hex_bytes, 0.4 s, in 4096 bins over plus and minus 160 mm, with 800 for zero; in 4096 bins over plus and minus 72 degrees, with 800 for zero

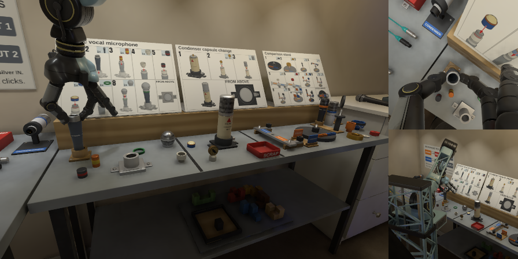R -345 156 547, -23 95 20, 58 -3 81, 24, tips 0 -25 175, 30 109 169, 0 21 177, -30 109 169. Camera 293, 1 33 95, 100 -3 0

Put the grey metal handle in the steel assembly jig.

86980A6B2800800800F0C80079D8358007D581880088B8658007D5818
